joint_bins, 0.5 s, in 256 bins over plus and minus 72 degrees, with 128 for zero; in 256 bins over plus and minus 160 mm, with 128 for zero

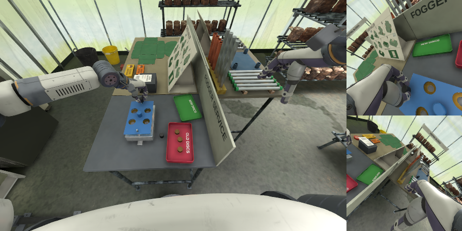R joints 98 89 -63 133 -92 89 -137, 398 -345 311, 0 0 -100, 100 0 0, 96, tips 15 -12 123, 21 106 124, 4 106 125, -13 107 122, -28 104 102. L joints 89 42 -98 97 78 -45 17, 601 108 106, 0 0 -100, -73 68 0, 14, tips 15 -29 124, 23 -56 125, 6 -61 125, -10 -42 56, -22 -42 51. Torso joints 633. Base. Head -6 52. Camera 125 -8 557, 61 -6 -79, -10 -99 0

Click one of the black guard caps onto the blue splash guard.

128 128 128 128 128 128 128 255 128 128 128 128 128 128 128 128 128 128 128 128 128 128 128 126 128 127 127 126 130 128 0 128 128 128 128 128 128 128 128 128 128 128 128 128 128 128 128 128 128 128 128 128
